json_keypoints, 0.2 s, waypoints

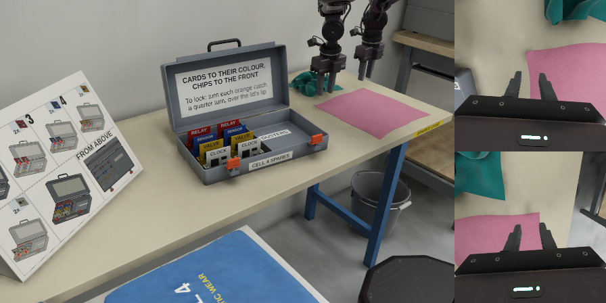R 573 -96 59, 0 -1 -100, 8 -100 1, 34. L 528 148 73, 0 0 -100, -7 -100 0, 33. Base. Camera -406 1101 638, 73 -44 -53, -52 -86 0
{"right": {"points": [573.3, -95.4, 179.5, 571.1, -69.4, 59.3, 575.2, -123.0, 59.7]}, "left": {"points": [528.6, 148.0, 193.0, 526.2, 121.6, 73.1, 529.9, 174.3, 73.0]}, "base": [0.0, 0.0, 0.000]}

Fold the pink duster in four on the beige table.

{"right": {"points": [574.0, -95.0, 165.4, 572.1, -69.0, 45.3, 576.2, -122.6, 45.6]}, "left": {"points": [544.5, 139.3, 175.1, 545.9, 112.2, 55.3, 543.5, 165.1, 55.0]}, "base": [-0.1, 0.0, 0.000]}
